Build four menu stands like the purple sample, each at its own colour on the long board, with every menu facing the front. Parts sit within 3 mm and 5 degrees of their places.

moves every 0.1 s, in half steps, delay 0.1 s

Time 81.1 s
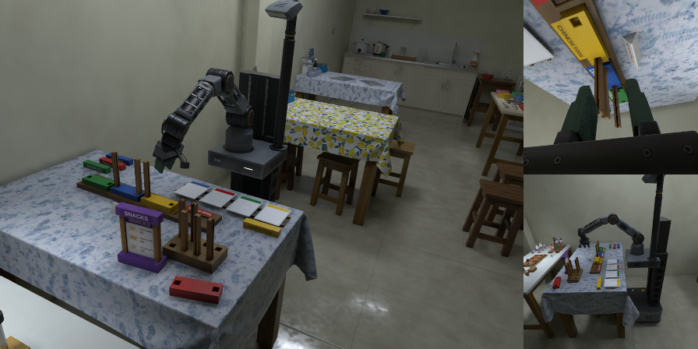C525 R420646569468593520448500415034e463574634

R505502493
hold
hold
R511502485500484500500
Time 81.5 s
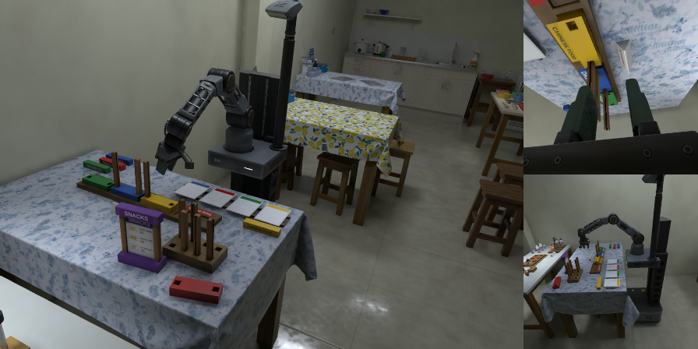C525 R421646567467593517454500411034e464574634

R522502473500468500500
R528504464500460500500
R528504464500460500500
R526506465500460500500
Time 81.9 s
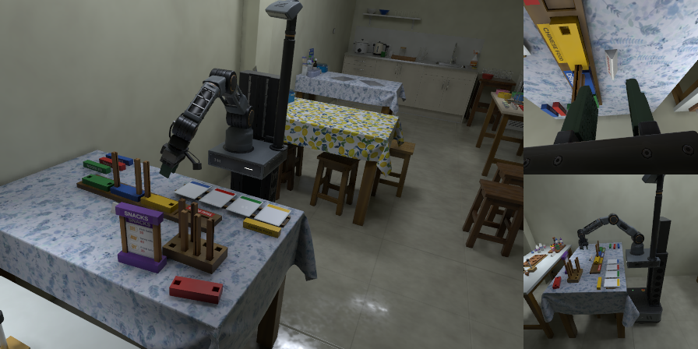C525 R425647562464593509475500403034e467574634

R526504465500460500500
R528504464500460500500
R528504464500460500500
R528506464500460500500
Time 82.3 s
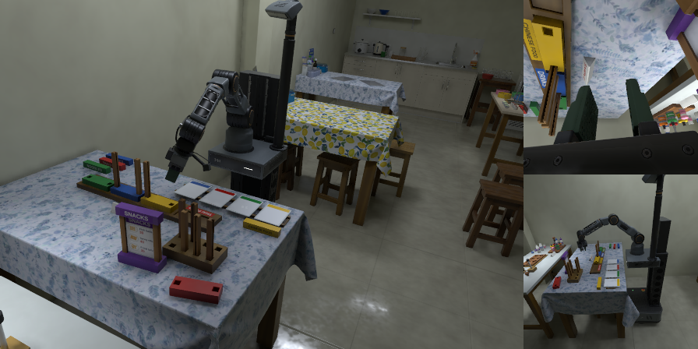C525 R431648554463593499504500400034e469574632

R528504464500460500500
R527504466500460500500
R527504466500460500500
R528506464499460497500
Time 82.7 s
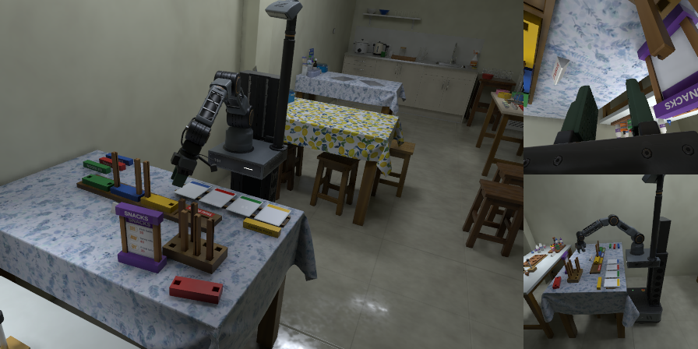C525 R437649547464593488533501405034e471575631

R528506464499460497500
R530504465500460500500
R530504465500460500500
R530504465500460500500
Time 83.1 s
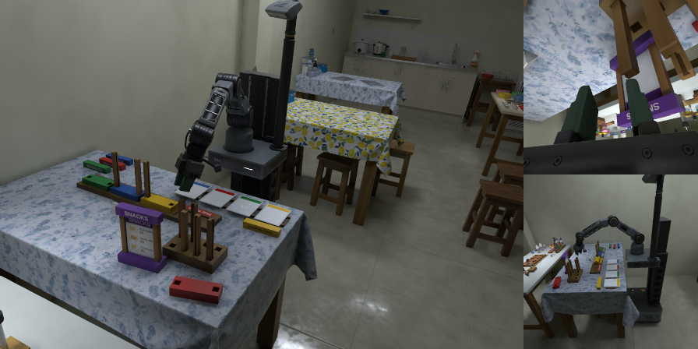C525 R443650540469593478558500419034e473577629

R527506466500460500500
R529504467500460500500
R529504467500460500500
R529504467498462499500
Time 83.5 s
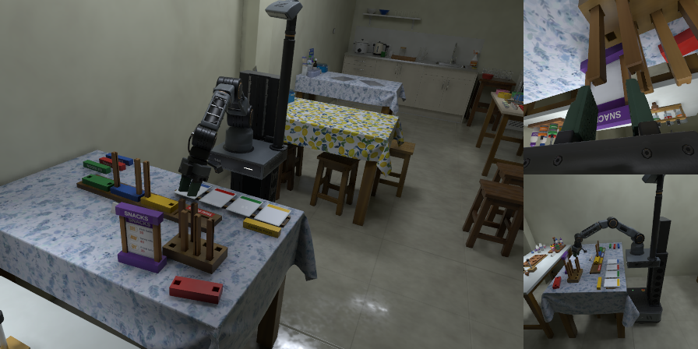C525 R449651532477593471579501439034e474580627

R526504470498466499500
R520504478500474500500
R512502488500484500500
R504500495501492498500
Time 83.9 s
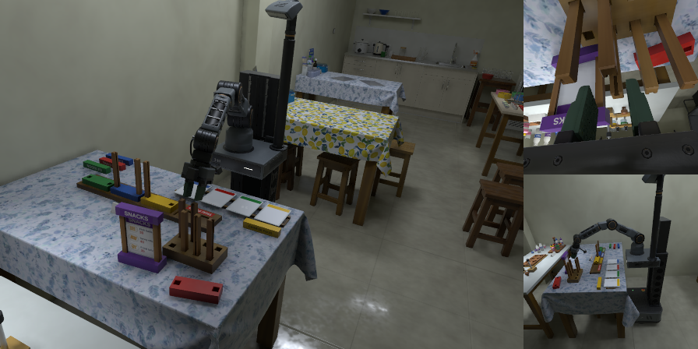C525 R455652527484593466591501459034e474584624

R501500498
R500500500500500500500
hold
hold
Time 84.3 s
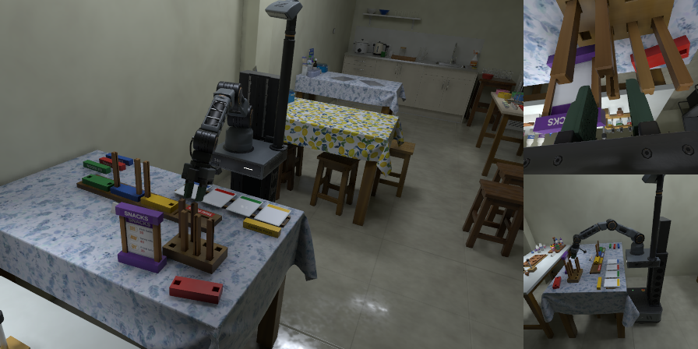C525 R455652526485593466592500460034e474584624

R499512506498500499500
R500528511
R500544511
R500554504
